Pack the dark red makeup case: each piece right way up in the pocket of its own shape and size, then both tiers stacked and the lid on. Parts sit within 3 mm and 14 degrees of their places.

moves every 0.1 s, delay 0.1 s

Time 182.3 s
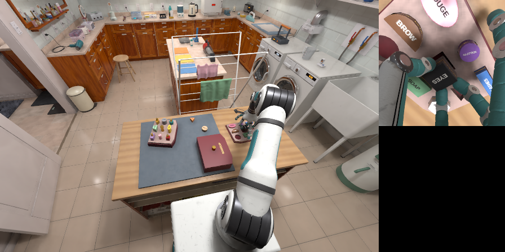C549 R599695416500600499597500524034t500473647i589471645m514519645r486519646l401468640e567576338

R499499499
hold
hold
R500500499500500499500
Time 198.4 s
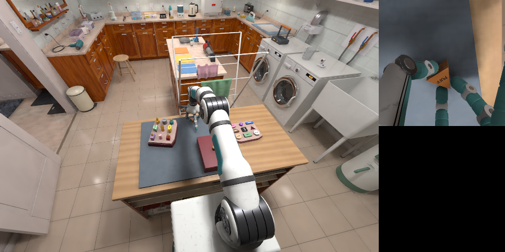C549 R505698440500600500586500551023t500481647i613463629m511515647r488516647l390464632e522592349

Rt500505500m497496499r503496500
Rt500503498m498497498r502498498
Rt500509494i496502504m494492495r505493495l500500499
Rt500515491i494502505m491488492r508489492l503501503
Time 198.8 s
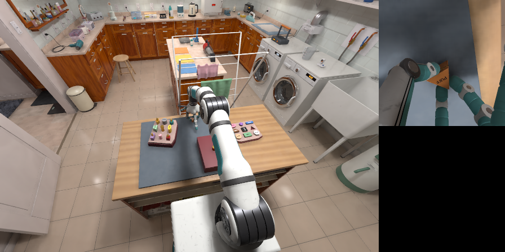C549 R505699440500600500586500551019t500483646i611464631m510514647r489515646l391465633e522593349

Rt500515491i494502505m491488492l505502504
Ri494502505r509489493l505502504
Ri494502505m491488492l505502504
Ri494502505l506502504
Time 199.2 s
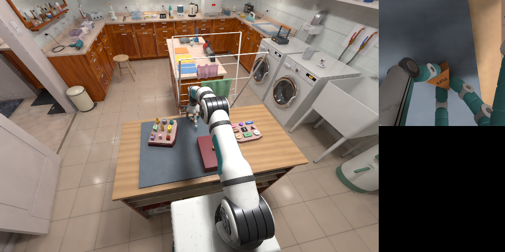C549 R505699440500600500586500551018t500483646i605466636m510513647r489514646l397467637e522593349

Ri494502504
R501498499i495502504
R505492498l504501502
R513485496500502500500i497501502l505501503
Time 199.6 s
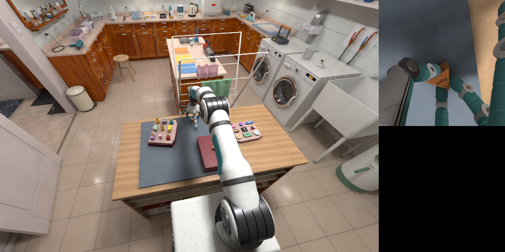C549 R505698440500600500586500551018t500483646i599468641m510513647r489514646l402469641e522591349

R530478494500506500500i501500499l505501503
R547475491500509500500l504501502
R559482489501511500500
R563492487501512500500
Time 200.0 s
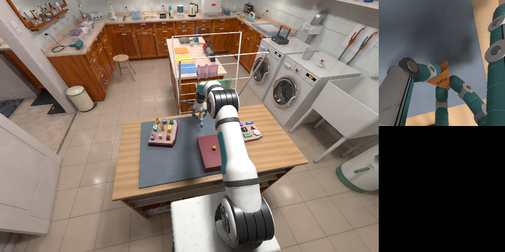C549 R523689437500600501592500540018t500483646i596469643m510513647r489514646l408470644e531580346

R564498487500513499500m490488492l502501501
R565499487500514499500
R565499487500513500500
R565499487500513500500
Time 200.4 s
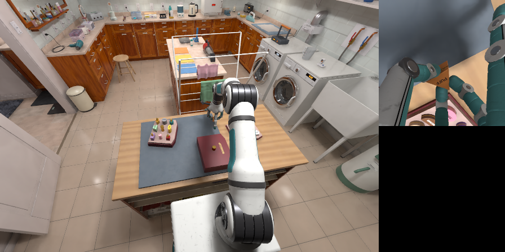C549 R551689432500600501598499521018t500483646i596469643m510513647r489514646l409471645e544574343

R564499487500514499500
R564499487501514499500i504498497l502500500
R564499487501513499500
R564499487501513499500
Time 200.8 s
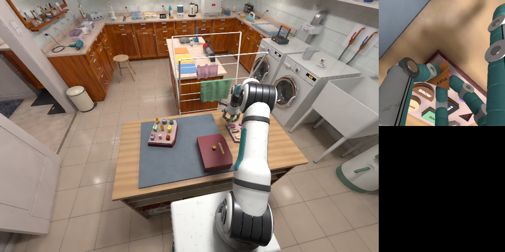C549 R578689426501600502600499501018t500483646i595469643m510513647r489514646l411471645e556573340

R564499487500513500500
R563499487500513500500
R559499488501512499500
R551500490501511499500
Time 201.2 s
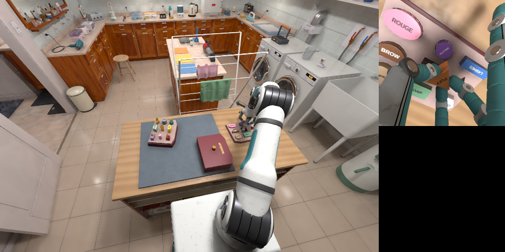C549 R605689421501600502598499482018t500483646i596469643m510513647r489514646l411471645e568577338

R534505492501507499500
R518511495500504499500
R506513498m489489491r510490492
R500512499
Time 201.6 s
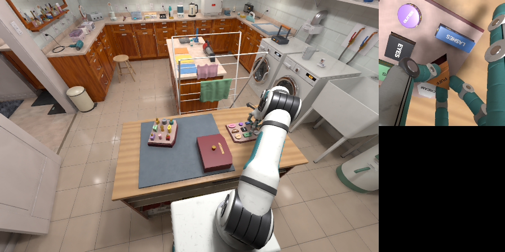C549 R615693419502600502597499474018t500483646i596469643m510513647r489514646l411471645e574581338

R499506499
hold
hold
hold
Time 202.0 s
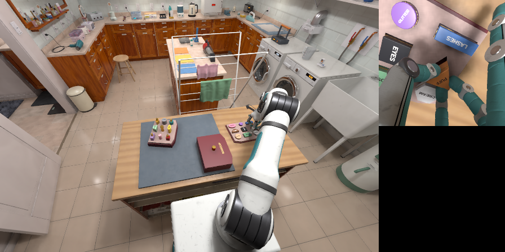C549 R615695419502600502597498474018t500483646i596469643m510513647r489514646l411471645e574582338

hold
hold
R498499499
R497499499
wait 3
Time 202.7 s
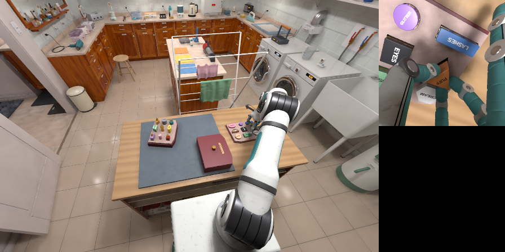C549 R615695419503600502597498474018t500483646i596469643m510513647r489514646l411471645e573582338

R500499499501500500500
R500501499502500500500
R500502499502500500500
R499502499
R499502499
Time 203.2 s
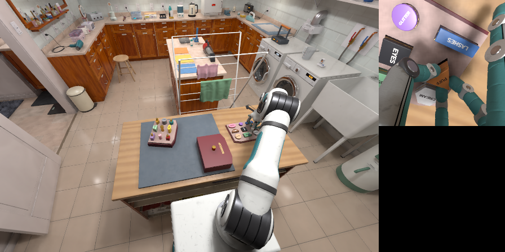C549 R615696419502600504597499474018t500483646i596469643m510513647r489514646l411471645e574582338

R499502499
R499503499
R499504499
R499499499t500513493
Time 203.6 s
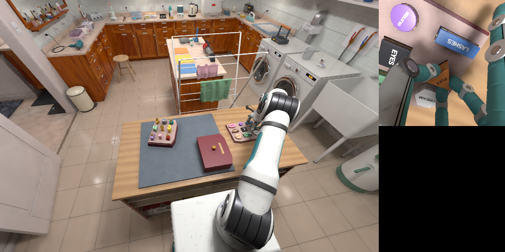C549 R615697420502600504597499474018t500483646i596469643m510513647r489514646l410470644e574583339

R499498498
hold
hold
hold
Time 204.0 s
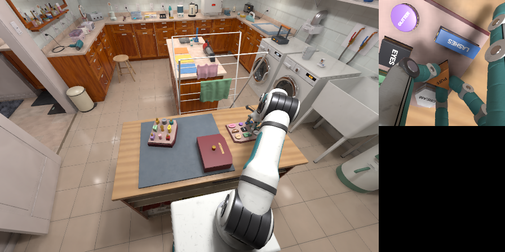C549 R615697419502600504597499474018t500483646i596469643m510513646r489514646l411471644e574582338

hold
hold
R500498499501500501500
R500497499501501502500
hold
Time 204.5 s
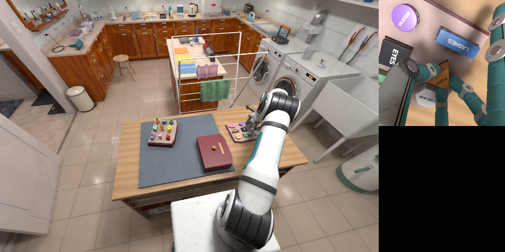C549 R615696419500600505596501473018t500483646i596469643m510513646r489514646l411471645e574582338

R499499499
R498501499
hold
R499500498
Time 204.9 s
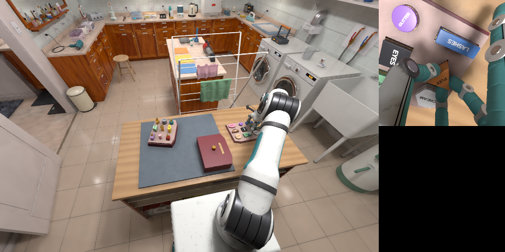C549 R615697419500600505596501473018t500483646i596469643m510513646r489514646l411471645e574582338

R500500498
hold
R501500499
R500500500
hold
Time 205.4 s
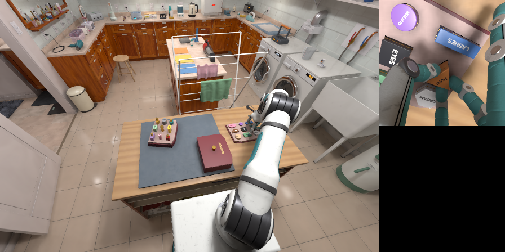C549 R615697419500600504596501473018t500483646i596469643m510513646r489514646l411470644e574583338

Rr511491493
R498500499
R499500499
R500501499
